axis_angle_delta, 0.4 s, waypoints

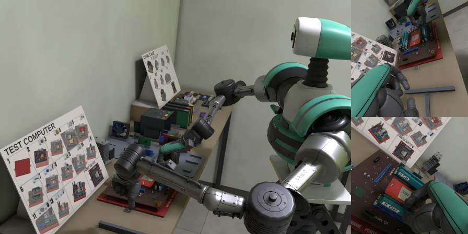R 436 -132 901, 5 0 -100, 96 -28 4, 0, tips 15 39 124, 24 54 125, 6 55 125, -10 42 57, -20 39 54. L 526 194 967, 0 0 -100, -18 98 0, 8, tips 18 -30 107, 18 -64 108, 7 -44 74, -10 -41 66, -22 -39 60. Base. Camera 434 1057 1565, -1 -94 -35, -99 -3 10

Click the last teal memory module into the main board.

right position: 0.0 0.0 -0.6; gripper: 0.0; thumb: 0.3 2.3 -1.0; index: -0.3 -1.2 -0.5; middle: -0.1 -1.1 -0.6; ring: 0.0 0.0 -0.1; little: 0.1 0.0 0.0
left position: 0.0 0.0 0.0; gripper: 0.8; thumb: 0.1 0.0 -0.1; index: 0.0 0.0 0.0; middle: 0.0 0.0 0.0; little: 0.0 -0.1 0.0
base: 0.0 0.0 0.0
